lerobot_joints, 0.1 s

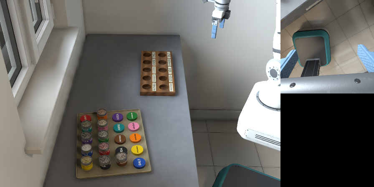R joints 32 10 116 0 54 -32, 421 -228 320, 0 0 -100, 0 -100 0, 110. Torso joints 530. Base. Camera -6 1395 1196, 37 -69 -62, -88 -47 0
{"j1.pos": 32.3, "j2.pos": 9.7, "j3.pos": 115.9, "j4.pos": 0.1, "j5.pos": 54.4, "j6.pos": -32.3, "grip.pos": 100, "t1.pos": 529.7, "forward.pos": 0.0, "left.pos": 0.0, "turn_left.pos": 0.0}

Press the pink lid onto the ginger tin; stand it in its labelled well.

{"j1.pos": 32.1, "j2.pos": 9.7, "j3.pos": 115.9, "j4.pos": 0.0, "j5.pos": 54.4, "j6.pos": -32.1, "grip.pos": 100, "t1.pos": 529.7, "forward.pos": 34.4, "left.pos": 1.9, "turn_left.pos": 4.5}
